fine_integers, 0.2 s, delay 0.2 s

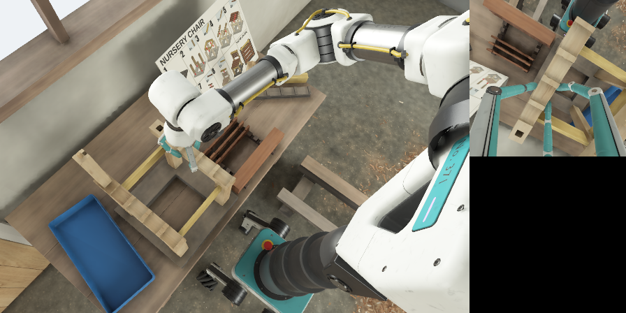R 432 -19 189, 0 -3 -100, 1 100 -3, 41, tips 0 -32 199, 22 13 198, -21 13 198. Base. Camera 176 205 966, 18 -36 -92, -79 -60 8
43152,-1932,18949,-136,-31374,429,4136,0,-3191,19888,2162,1254,19796,-2078,1267,19812,0,0,0

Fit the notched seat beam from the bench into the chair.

43125,-2152,18753,-141,-31358,460,4827,0,-3707,19894,2522,1343,19787,-2492,1359,19804,1,1,2
